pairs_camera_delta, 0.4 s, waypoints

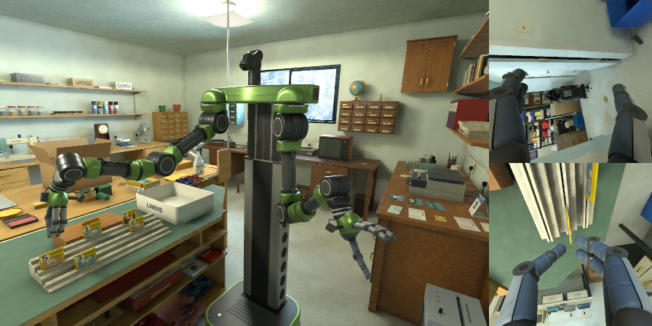R -651 232 865, -9 99 -6, 83 4 -56, 12, tips 0 -15 146, 12 14 147, -12 14 147. L 357 250 691, 30 50 -81, -11 86 49, 126, tips 0 75 145, 12 -74 147, -12 -74 147. Base. Camera 587, 1 -98 -22

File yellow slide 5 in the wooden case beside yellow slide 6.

R: position x=-3 y=+47 z=-1 rotation rx=+0.1 ry=+0.0 rz=-0.1 grip=-1 thumb thumb_x=+0 thumb_y=+0 thumb_z=+0 index index_x=+0 index_y=+0 index_z=+0 middle middle_x=+0 middle_y=+0 middle_z=+0 | L: position x=-1 y=+1 z=-2
